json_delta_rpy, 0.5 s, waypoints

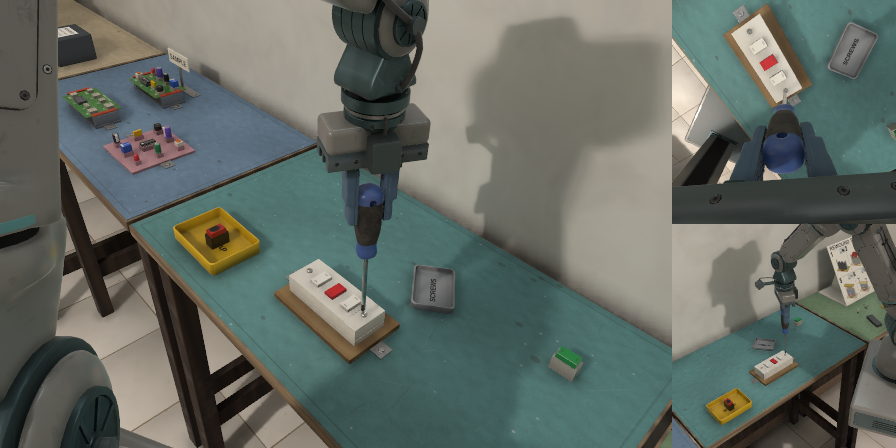R 478 -83 222, 0 -1 -100, 58 -81 1, 31. Base. Camera -13 -214 589, 75 26 -61, 34 -94 2

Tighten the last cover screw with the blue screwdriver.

{"arm": {"position": {"x": -0.6, "y": -2.2, "z": 0.2}, "rotation": {"roll": 0.0, "pitch": 0.2, "yaw": 67.8}, "grip": 0.20}}
